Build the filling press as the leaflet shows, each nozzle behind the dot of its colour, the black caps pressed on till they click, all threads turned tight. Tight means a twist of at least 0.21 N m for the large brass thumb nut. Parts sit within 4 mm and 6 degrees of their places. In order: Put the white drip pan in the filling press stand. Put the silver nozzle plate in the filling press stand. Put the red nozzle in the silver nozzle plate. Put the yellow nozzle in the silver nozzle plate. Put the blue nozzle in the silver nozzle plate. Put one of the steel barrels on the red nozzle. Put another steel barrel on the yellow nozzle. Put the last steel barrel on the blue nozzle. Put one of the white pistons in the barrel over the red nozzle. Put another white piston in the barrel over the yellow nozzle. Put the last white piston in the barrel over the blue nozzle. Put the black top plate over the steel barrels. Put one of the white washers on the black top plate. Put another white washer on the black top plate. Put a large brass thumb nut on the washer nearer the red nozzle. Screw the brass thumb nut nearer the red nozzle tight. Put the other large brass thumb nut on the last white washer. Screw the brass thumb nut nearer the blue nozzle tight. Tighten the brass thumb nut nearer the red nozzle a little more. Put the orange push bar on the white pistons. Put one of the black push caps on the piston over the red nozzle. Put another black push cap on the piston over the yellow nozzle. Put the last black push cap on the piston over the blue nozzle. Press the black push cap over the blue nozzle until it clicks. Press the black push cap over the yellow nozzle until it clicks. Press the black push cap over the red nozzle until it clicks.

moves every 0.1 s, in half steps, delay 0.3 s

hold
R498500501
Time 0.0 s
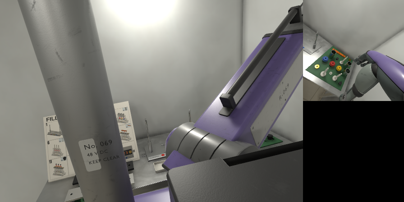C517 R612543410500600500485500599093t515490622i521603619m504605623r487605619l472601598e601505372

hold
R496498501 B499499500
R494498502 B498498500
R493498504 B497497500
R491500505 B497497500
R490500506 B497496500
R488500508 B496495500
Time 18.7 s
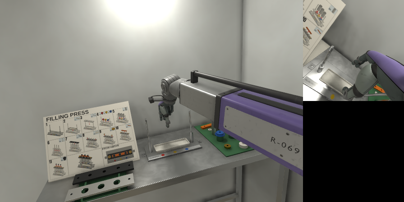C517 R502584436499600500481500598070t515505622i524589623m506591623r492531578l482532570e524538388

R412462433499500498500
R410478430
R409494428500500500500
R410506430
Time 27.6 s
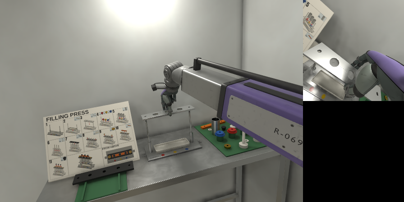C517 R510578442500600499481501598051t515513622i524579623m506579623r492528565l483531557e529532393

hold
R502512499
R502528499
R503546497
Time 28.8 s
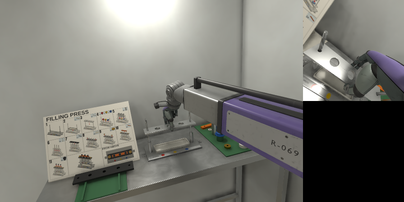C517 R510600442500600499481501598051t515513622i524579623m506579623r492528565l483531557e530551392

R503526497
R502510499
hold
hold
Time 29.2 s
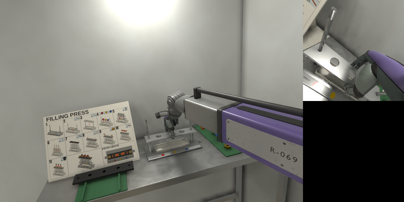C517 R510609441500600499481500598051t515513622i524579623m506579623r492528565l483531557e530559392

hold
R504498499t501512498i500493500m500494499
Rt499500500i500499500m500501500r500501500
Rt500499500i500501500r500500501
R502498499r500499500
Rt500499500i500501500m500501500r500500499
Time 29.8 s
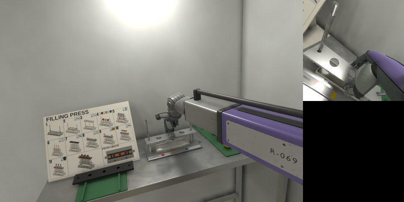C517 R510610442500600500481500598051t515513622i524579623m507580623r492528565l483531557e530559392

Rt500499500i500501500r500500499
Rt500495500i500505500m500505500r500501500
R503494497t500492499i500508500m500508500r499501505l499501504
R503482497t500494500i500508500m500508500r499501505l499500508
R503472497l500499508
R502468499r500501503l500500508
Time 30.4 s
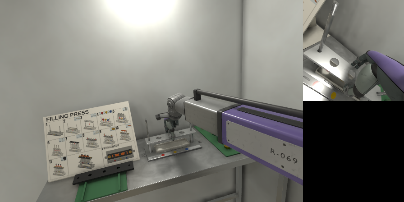C517 R510610442500600499481500598057t515510622i524582623m507582623r492528566l483531557e530559392

R503472500t500501500r500501503l500501504
R503480500r500501503l500502504
Rr500501503l500501502
Rr500501503l500501504
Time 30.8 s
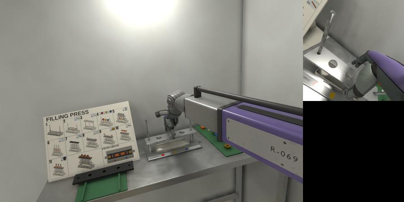C517 R510606441500600500481500598071t515504622i524590623m507590623r492529572l482531565e530556392

Rr500501503
Rl500500502
hold
hold
Rt500498500i498502500m499495500
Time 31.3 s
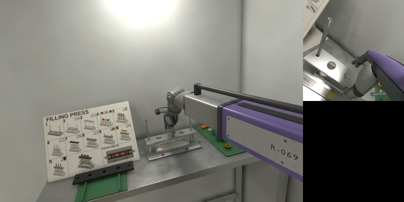C517 R510604442500600499481500598070t515505622i524590623m507590623r492531578l482532570e530554392

Rt500494500i496507498m498483497
Rt500489500i493511497m499458481
Rt501487500i494511497m500456473
Ri498508498m498466470
Ri498507498m499481478
Ri498502499m501493489
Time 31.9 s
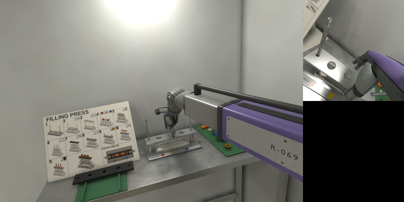C517 R510604442500600499481500598067t515498622i520597621m508562615r492532578l481532570e530554392

Rt500499500m501497495
R502494499t500501500i498499500
R503480497t500505500i499496501
R509462498t499509500i499493502
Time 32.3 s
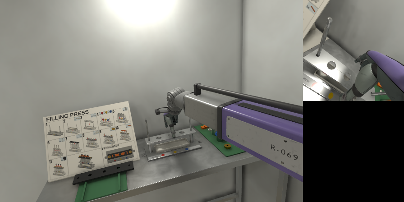C517 R510604442500600499481500598065t516490622i518603619m506537589r492532578l481532570e530554392

R524438500500502500500t499511500i499491503
R544420502500504500500t500510500
R571422502500506500500t500510500i500493502
R592434505500508500500t500510499i500492501
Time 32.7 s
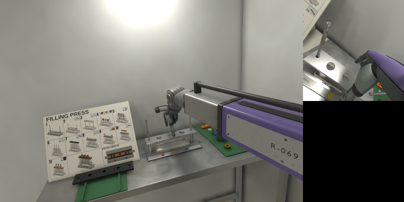C517 R510600441500600500481500598056t515497622i515598620m506536587r492532578l481532570e531549392

R606452506500508500500t500509499i500490501
R613466508500508500500t500507500i500490501
R616480505500508500500t500506500i500492500
R619486505500508500500t500501501i500494501
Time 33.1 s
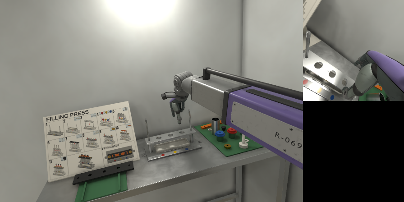C517 R522587442500600500484500599041t515507622i515590622m506536587r492532578l481532570e539540392

R619492505502510499500i500490500m500500498r500499498l501500499
R617498507502510499500t500494500i500499500m500501500r499500500l501500500
R614504506502508499500t500499500
R614512506500508500500t500503499m500500501
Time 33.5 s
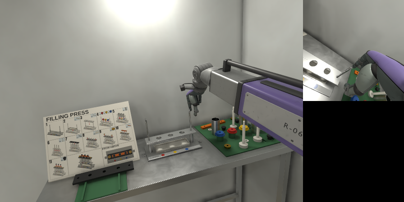C517 R546582444499600500490500600028t515514622i515579623m506536587r492532578l481532570e561536392

R612522506499508498500t500506499i500496500m500499500r500500499
R610536505499510498500t501513498i501486499m500498496r501499496l501500497
R602554504502508499500t500502500i500501500m500500499r500500499l500501501
R586568505502506499500m500501501
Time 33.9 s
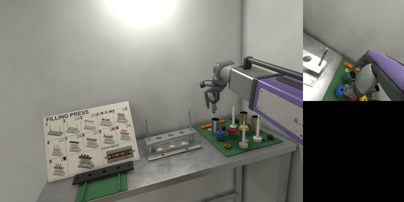C517 R565583445499600500495500600030t515512622i515578623m506537587r491531578l482532570e573537393

R564582503502506499500m500501502
R541586501r500500501
R523574499t500499500
R510550499
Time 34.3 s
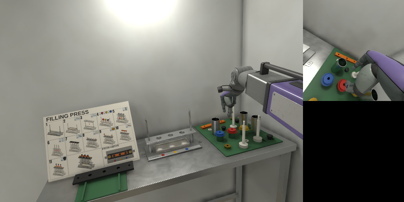C517 R585593446499600500500500600022t515519622i516575623m506536586r491531577l482532570e588546393

R503524497
R500508497
hold
R500498500
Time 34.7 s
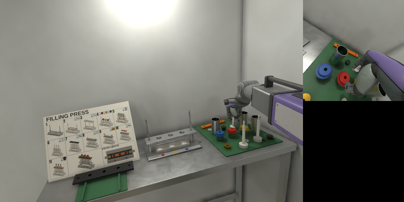C517 R591607447500600500502500600025t515517622i515578623m506536587r491532579l481533571e592557393

hold
hold
hold
R499500498
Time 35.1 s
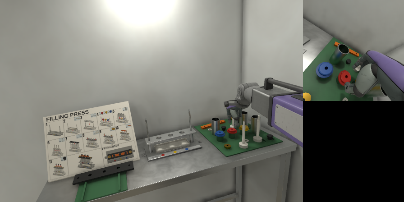C517 R591609447500600500502500600026t515517622i515578623m506536587r491532579l481533571e592558393

hold
hold
hold
R502510499
R502524499
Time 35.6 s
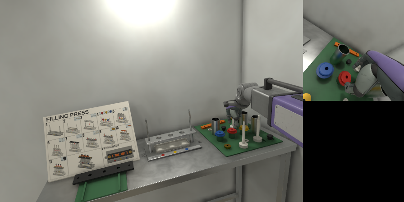C517 R590609447500600500502500600026t515517622i515578623m506536587r491532579l481533571e592559393

R502534499
R502534499
R502526499
R500514500
hold
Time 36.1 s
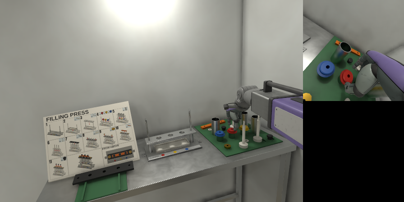C517 R590614447500600500502500600026t515517622i515578623m506536587r491532579l481533571e592563393

hold
R502500499
hold
hold
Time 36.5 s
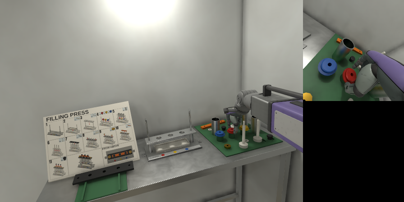C517 R590617447500600500502500600026t515517622i515578623m506536587r491532579l481533571e592565394

hold
Rt500501500i500498500
Rt500505500i500495500
hold
Ri499496500
Ri500498500r500500499l501500500
Rt501507499i501493500m500499497r500499496l501499498
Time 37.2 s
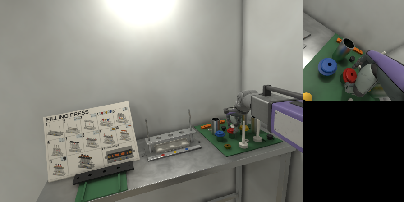C517 R590617447500600500502500600023t515519622i516576623m506536587r491532579l481533571e592565394

R502496499m500498496l501499496
R502480499t501509498i501491499m500498496r500499496l501499496
R500462497t500510498i500490498m500498496r500499496l501499497
R500444497t500510498i500490498m500499496r500499496l501500497
R499430498t500511498i500489499m500499496r500499496l501500497
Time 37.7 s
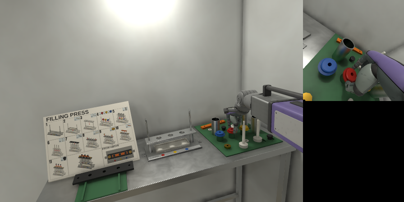C517 R590616447500600501502499600018t515521622i516573623m506536584r491531576l482532569e592565394

R492414499t501512497m500499496r500499496l501500497
R479398497t501513497i502487498m500499496r500499496l501500496
R459392496t501516496i502483497m500499496r500499496
R441396493t502518496i503482497m500499496r500499496l501500497
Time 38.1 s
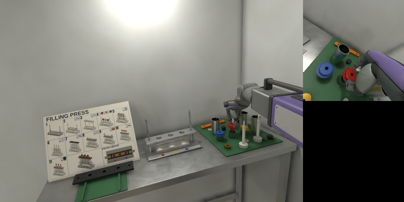C517 R590605447500600501502499600014t515524622i515571623m506534579r492530572l482531564e592554393

R421408492m500499496r500500496l501500497
R410420491498500501500
R399434490i502484497m500500497r500500496
R393446490
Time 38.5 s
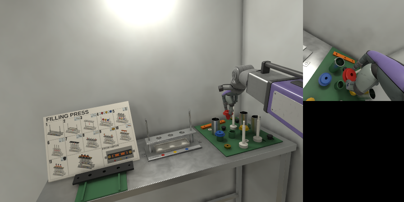C517 R581585446500600501502499600012t515524622i515570623m507532574r492529568l483531560e583537393

R386454488
R385462489
R383468488
R382474489
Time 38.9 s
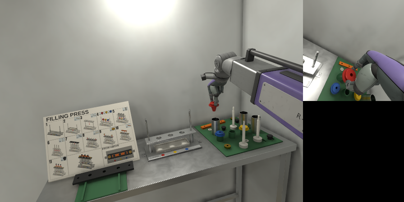C517 R564574445500600500502500600013t515523623i516569623m507532571r492529565l483531557e570530392

R380480487
R379486489
R379496489
R382508489
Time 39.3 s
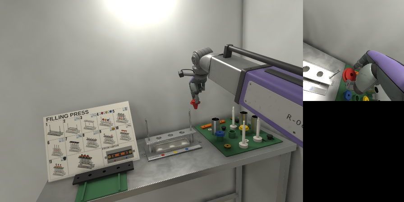C517 R538567442500600500503500600013t515524623i516569623m507532571r492528565l483531557e546524391

R385528489
R393544490
R409568489
R426586491
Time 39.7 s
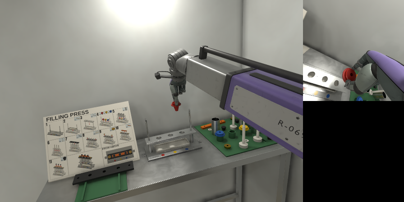C517 R517567441500600500502500600013t515524623i516569623m507532571r492528565l483531557e531524391

R449600494
R469600495498500501500
R489582496
R497556497
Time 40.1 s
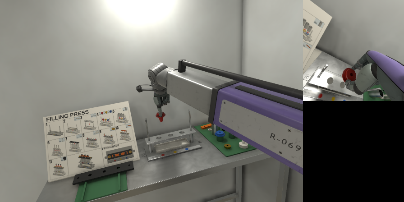C517 R497582439500600500502500600013t515524623i516570623m507532571r492528565l483531557e513538390

R502528499
hold
hold
hold
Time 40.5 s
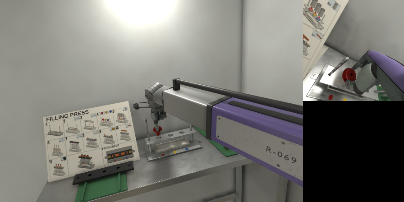C517 R494597439500600499502501600013t515524623i516570623m507532571r492528565l483531557e511549390

hold
hold
R504498499
hold
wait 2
